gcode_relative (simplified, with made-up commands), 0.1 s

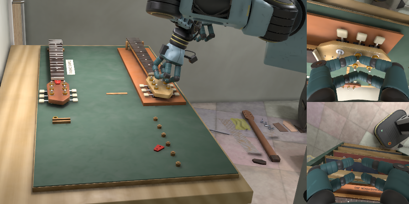R 473 -265 103, 0 0 -100, -78 63 0, 13, tips 19 -15 109, 19 15 109, -19 14 109, -19 -14 109. L 430 139 60, 23 30 -93, -80 60 -1, 3, tips 19 10 109, 19 -10 109, -19 -5 108, -19 6 107. Base. Camera -195 1331 574, 44 -81 -40, -86 -50 7

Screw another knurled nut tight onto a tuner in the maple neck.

T1 G91 G1 X0.0 Y0.0 Z0.0 A0.0 B0.0 C0.0 S13.0
T2 G91 G1 X0.0 Y0.0 Z0.0 A0.3 B0.2 C-1.7 S0.0
T2 M100 (thumb) 0.0 3.0 2.0
T2 M100 (index) 1.0 -5.0 3.0
T2 M100 (middle) 0.0 -3.0 2.0
T2 M100 (ring) 0.0 3.0 2.0
